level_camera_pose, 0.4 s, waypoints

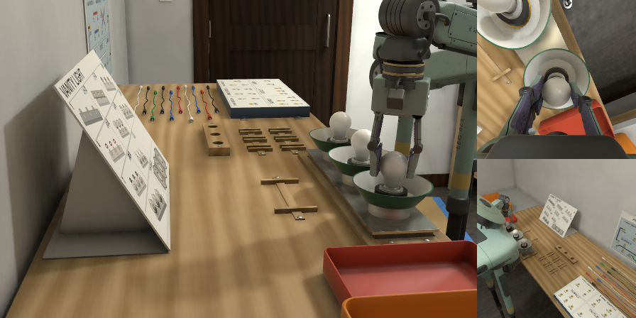R 264 291 864, 0 100 0, 92 0 -38, 45. Base. Camera 1253, 0 31 95, 100 -1 0
R566573466500600500592500462045 B500500500

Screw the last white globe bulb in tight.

R566573466500600500521500402041
